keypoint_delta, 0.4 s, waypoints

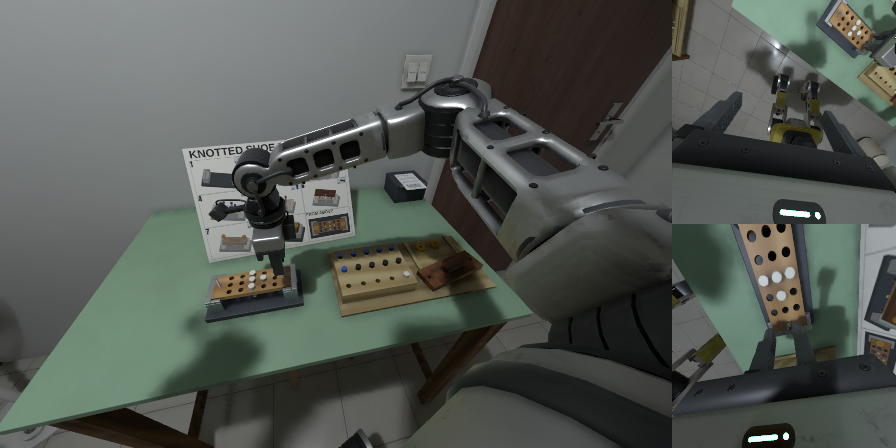R -121 364 316, 0 100 0, -19 0 98, 25. L -270 65 60, 0 100 0, 86 0 52, 110. Base. Head -31 39. Camera 472, 0 63 78, 100 0 0

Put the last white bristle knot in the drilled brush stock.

R653505511499500500499500500 L501500500499500501499500501 B500500500
